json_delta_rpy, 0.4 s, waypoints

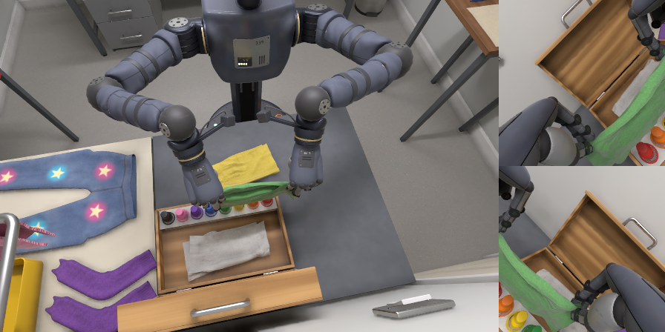R 635 -161 208, 7 2 -100, 96 28 8, 0, tips 15 37 126, 23 52 126, 6 52 127, -10 43 56, -22 42 51. L 627 35 203, 7 -1 -100, -98 20 -7, 0, tips 15 -38 125, 26 -49 125, 9 -50 127, -10 -43 56, -22 -42 51. Base. Camera 855 -103 863, -41 5 -91, 14 99 -1

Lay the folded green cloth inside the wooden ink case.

{"right": {"position": {"x": 32.5, "y": -95.8, "z": -26.2}, "rotation": {"roll": 0.0, "pitch": -0.5, "yaw": 0.0}, "thumb": {"thumb_x": 3.2, "thumb_y": 28.6, "thumb_z": -11.9}, "index": {"index_x": -2.6, "index_y": -12.4, "index_z": -5.1}, "middle": {"middle_x": -1.1, "middle_y": -15.4, "middle_z": -8.9}, "ring": {"ring_x": -0.4, "ring_y": -0.3, "ring_z": -0.1}, "little": {"little_x": 0.7, "little_y": -0.8, "little_z": 0.7}}, "left": {"position": {"x": 32.7, "y": -96.5, "z": -25.5}, "rotation": {"roll": 0.1, "pitch": -0.7, "yaw": 0.0}, "thumb": {"thumb_x": 2.3, "thumb_y": -26.3, "thumb_z": -11.1}, "index": {"index_x": -4.8, "index_y": 9.8, "index_z": -4.2}, "middle": {"middle_x": -4.5, "middle_y": 14.0, "middle_z": -8.0}, "ring": {"ring_x": -0.1, "ring_y": -0.3, "ring_z": -0.2}, "little": {"little_x": 0.7, "little_y": 0.5, "little_z": 0.2}}}
